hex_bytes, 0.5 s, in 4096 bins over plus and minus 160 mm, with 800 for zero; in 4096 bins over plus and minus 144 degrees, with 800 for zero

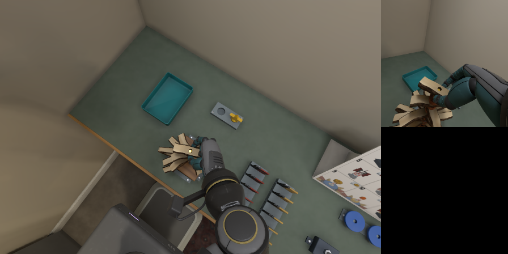R 6 416 37, -41 90 12, 25 -1 97, 8, tips 14 25 104, 13 54 105, 6 38 53. Base. Camera 729, 0 97 23, 100 0 0

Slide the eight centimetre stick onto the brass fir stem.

800800800800800800FFF8048027FD80080680A800800800800800800
